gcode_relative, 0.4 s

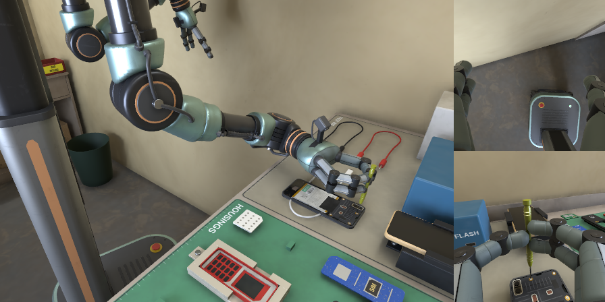R 365 -513 80, 4 -100 -2, -100 -4 1, 0, tips 0 -9 129, 12 7 132, -12 7 132. L 440 242 161, 37 0 -93, 0 -100 0, 126, tips 0 75 145, 12 -74 147, -12 -74 147. Base. Camera -73 -733 398, 47 72 -51, 84 -54 0

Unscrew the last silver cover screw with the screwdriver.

T1 G91 G1 X1.1 Y1.1 Z-1.1 A-0.1 B0.0 C9.0 S0.0
